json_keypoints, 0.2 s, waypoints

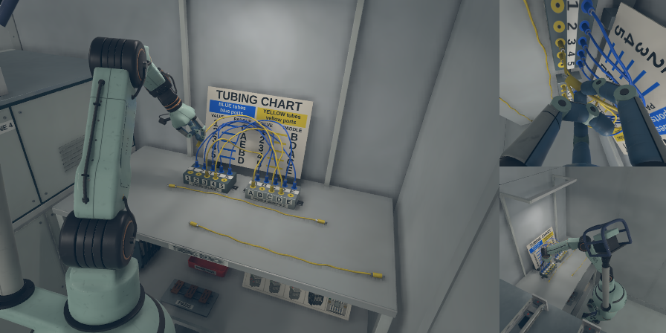R 563 43 197, 30 -43 -85, 79 -39 48, 13, tips 0 27 100, 8 1 142, -8 0 142. Base. Camera -447 -423 712, 84 23 -49, 28 -96 4
{"arm": {"points": [527.0, 94.6, 299.6, 550.5, 49.7, 189.6, 576.4, 36.8, 205.3], "thumb": [0.0, 27.4, 100.2], "index": [8.3, 1.0, 141.7], "middle": [-7.6, 0.3, 142.4]}, "base": [0.0, 0.0, 0.000]}

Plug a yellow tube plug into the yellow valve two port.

{"arm": {"points": [511.0, 107.6, 261.2, 552.7, 51.6, 163.1, 565.6, 42.5, 175.9], "index": [-4.4, -0.1, 134.5], "middle": [4.5, 0.0, 135.5]}, "base": [0.2, 0.0, 0.000]}
